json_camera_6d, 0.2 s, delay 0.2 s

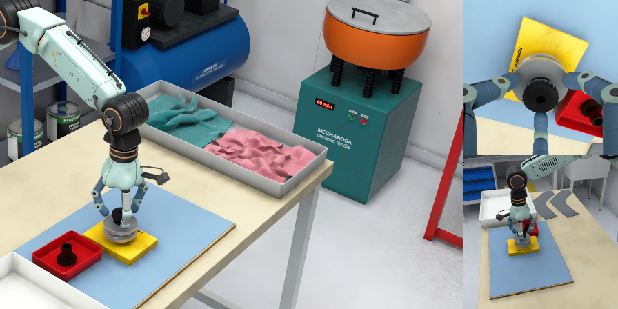R -244 131 1651, -11 85 51, -68 31 -67, 57, tips 0 -36 146, 32 18 146, -31 18 146. Camera 1078, 11 -85 -51
{"arm": {"position": [-0.244, 0.131, 1.651], "rotation": [0.729, 0.417, -0.542, -0.676, 0.314, -0.667], "gripper": 0.057, "thumb": [0.000, -0.036, 0.146], "index": [0.032, 0.018, 0.146], "middle": [-0.031, 0.018, 0.146]}}

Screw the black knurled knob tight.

{"arm": {"position": [-0.244, 0.131, 1.651], "rotation": [0.985, 0.020, 0.173, 0.137, 0.524, -0.841], "gripper": 0.058, "thumb": [0.000, -0.037, 0.147], "index": [0.032, 0.019, 0.146], "middle": [-0.032, 0.019, 0.146]}}
